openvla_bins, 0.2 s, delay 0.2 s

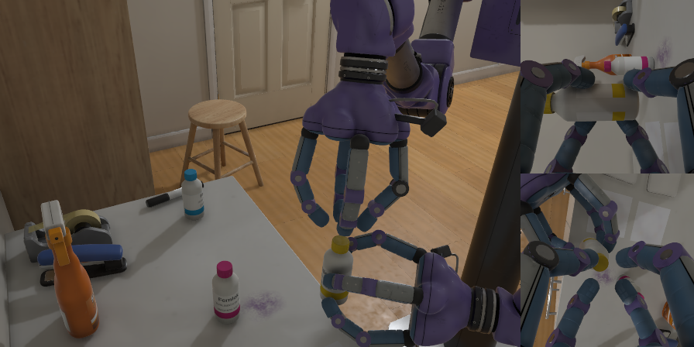R 112 58 664, -9 97 22, -99 -10 5, 35, tips 0 -27 178, 27 0 179, 0 28 178, -27 0 179. L 113 158 720, -95 -14 28, 24 25 94, 53, tips 0 39 177, 36 3 177, -2 -34 177, -34 -4 177. Camera 623, -1 -85 -53

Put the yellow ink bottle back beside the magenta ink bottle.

128 128 128 128 128 128 219 128 92 126 180 128 114 128 164 126 76 128 113 128 128 128 128 128 128 50 128 128 128 128 128 128 128 128 128 128 128 128
